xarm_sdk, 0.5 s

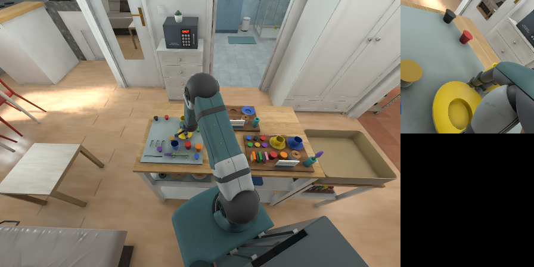R 612 -9 839, 1 0 -100, 100 -4 1, 94, tips 15 -6 124, 22 103 125, 4 102 125. Base. Head -24 53. Camera 8 143 1644, 55 -24 -80, -40 -91 0
arm.set_servo_cartesian([612.4, -8.5, 839.3, 179.5, 0.0, 87.5])
arm.set_gripper_position(829)
arm.move_thumb(14.7, -6.1, 124.1)
arm.move_index(21.7, 103.0, 125.0)
arm.move_middle(3.9, 102.0, 125.3)
base.move(0.0, 0.0, 0.0)
head.move(-23.8, 52.7)

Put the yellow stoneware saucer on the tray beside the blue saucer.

arm.set_servo_cartesian([619.2, -47.9, 899.4, 179.4, 0.0, 83.5])
arm.set_gripper_position(699)
arm.move_thumb(15.0, 5.9, 125.7)
arm.move_index(21.3, 94.8, 127.0)
arm.move_middle(4.0, 99.3, 125.1)
